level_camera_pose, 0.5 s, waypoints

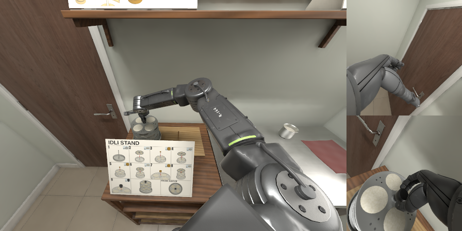R -190 494 545, 1 100 -1, -24 1 97, 32, tips 11 15 104, 20 60 106, 5 60 106, -8 34 50, -18 33 45. L -376 80 190, 4 39 92, 100 3 -6, 81, tips 13 10 103, 18 -89 104, 3 -89 105, -11 -90 102, -24 -88 86. Base. Head -35 40. Camera 1603, 0 65 76, 100 0 0
R453623386501600499476501597032t500500500i500500500m500500500r500500500l500500500 L406520298504539592600503494081t500500500i500500500m500500500r500500500l500500500 B500500500 E500500

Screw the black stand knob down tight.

R453623386501600500403501525037t500498500i500503500m501504499r500499504l500500502
